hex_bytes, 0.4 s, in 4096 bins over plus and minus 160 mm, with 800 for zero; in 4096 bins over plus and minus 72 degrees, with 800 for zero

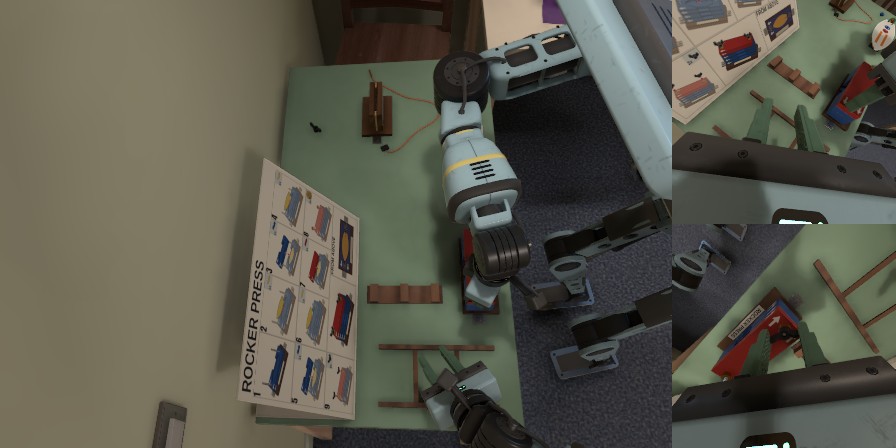R 158 1000 316, 0 100 -1, -53 -1 -85, 35. L 54 952 184, -34 61 71, 90 0 43, 29. Base. Camera 1093, -11 90 43, 99 12 0

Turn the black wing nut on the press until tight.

80A8128007FF7FF8C4C5C800800800800800800BBD800800800
